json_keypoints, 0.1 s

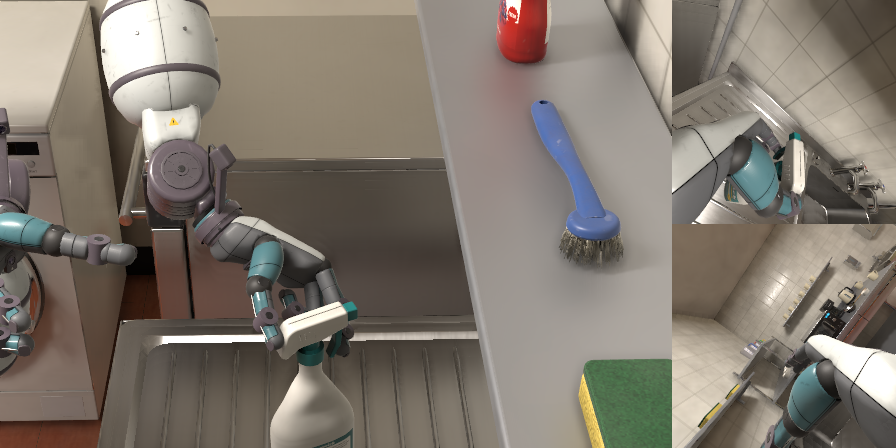R 532 -503 446, 86 -52 3, -52 -85 11, 119, tips 21 -14 152, 30 130 154, 6 130 155. L 751 -345 233, 20 -92 -34, -84 -34 43, 46, tips 23 -13 153, 20 -105 155, 9 -54 83. Camera 751 -1301 1115, 3 80 -60, 100 -3 1
{"right": {"points": [429.2, -441.3, 442.3, 567.8, -444.4, 438.6, 495.9, -562.4, 453.8], "thumb": [21.3, -13.6, 151.9], "index": [30.0, 129.6, 153.6], "middle": [5.7, 130.2, 154.5]}, "left": {"points": [727.4, -234.0, 273.5, 723.4, -355.6, 247.1, 778.8, -333.4, 219.0], "thumb": [23.1, -13.0, 153.5], "index": [20.3, -104.6, 154.8], "middle": [8.9, -54.4, 83.2]}}

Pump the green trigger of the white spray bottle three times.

{"right": {"points": [429.0, -441.3, 442.3, 567.6, -444.5, 438.5, 495.7, -562.4, 453.7]}, "left": {"points": [726.7, -234.0, 274.2, 729.1, -353.0, 244.4, 772.4, -335.7, 222.9], "thumb": [22.1, -26.0, 152.5], "index": [22.3, -90.6, 153.8], "middle": [8.9, -54.2, 81.7]}}
